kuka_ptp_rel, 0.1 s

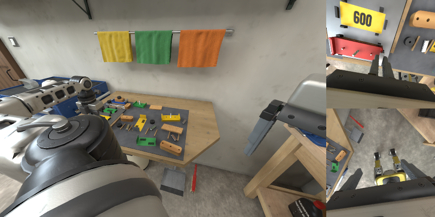R joints 120 10 -79 104 -57 97 -81, 278 29 282, 0 0 -100, 0 -100 0, 110. L joints 95 137 -93 96 87 -90 0, 53 642 66, 0 0 -100, 65 -76 0, 11. Torso joints 419. Base. Head 56 32. Camera 90 74 434, 47 70 -54, 83 -56 0

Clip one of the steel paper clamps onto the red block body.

L: PTP_REL {A1 0.16, A2 0.11, A3 -0.63, A4 0.03, A5 -0.18, A6 0.51, A7 -0.04}
L: GRIP(0.2)
